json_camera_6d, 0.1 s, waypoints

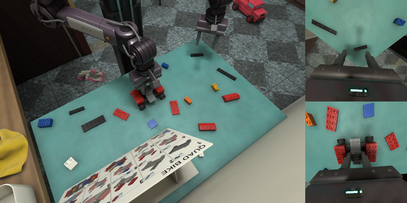R -22 -50 692, 3 49 87, -86 46 -23, 30. L 237 -259 756, 2 47 88, -95 -27 17, 60. Base. Camera 644, -2 -47 -88
{"right": {"position": [-0.022, -0.050, 0.692], "rotation": [0.513, 0.739, -0.438, -0.858, 0.460, -0.228], "gripper": 0.030}, "left": {"position": [0.237, -0.259, 0.756], "rotation": [-0.321, 0.837, -0.443, -0.947, -0.272, 0.173], "gripper": 0.060}, "base": [0.000, 0.000, 0.000]}

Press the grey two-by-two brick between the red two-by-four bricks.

{"right": {"position": [-0.022, -0.046, 0.699], "rotation": [0.512, 0.738, -0.438, -0.858, 0.460, -0.228], "gripper": 0.020}, "left": {"position": [0.237, -0.260, 0.756], "rotation": [-0.323, 0.836, -0.443, -0.946, -0.274, 0.173], "gripper": 0.060}, "base": [0.000, 0.000, 0.000]}
